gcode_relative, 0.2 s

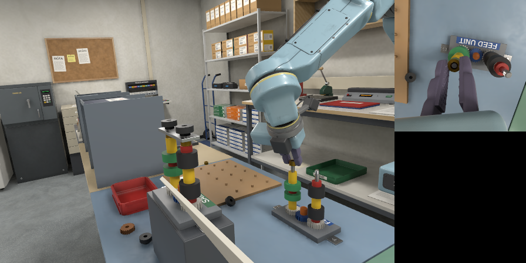R 556 -77 143, -47 -16 -87, -34 94 1, 14. Camera 981 324 344, -42 -88 -22, -89 45 -8

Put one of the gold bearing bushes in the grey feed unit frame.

G91 G1 X-0.2 Y0.2 Z-7.0 A0.0 B0.0 C0.0 S0.0
